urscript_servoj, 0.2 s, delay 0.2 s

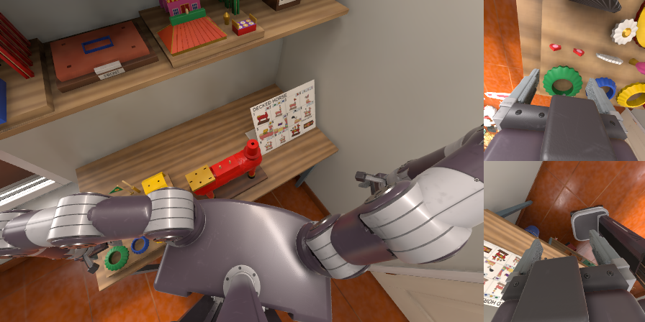R joints 46 16 22 125 0 16 46, 255 -391 324, 1 -1 -100, -100 3 -1, 94. L joints 108 73 16 74 0 17 -67, -70 592 82, 0 0 -100, 65 -76 0, 94. Torso joints 877. Base. Camera 0 13 973, 45 8 -89, 17 -99 0
servoj([0.8024, 0.2815, 0.3851, 2.1810, -0.0050, 0.2861, 0.8080]) # right
rq_move(0) # right
servoj([1.8814, 1.2724, 0.2782, 1.3000, -0.0039, 0.2884, -1.1664]) # left
rq_move(0) # left
set_torso([0.877])
set_base([0.000, 0.000, 0.0000])

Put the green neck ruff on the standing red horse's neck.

servoj([0.8017, 0.2812, 0.3854, 2.1814, -0.0069, 0.2850, 0.8105]) # right
servoj([1.8843, 1.2958, 0.2763, 1.2784, -0.0188, 0.2815, -1.1542]) # left
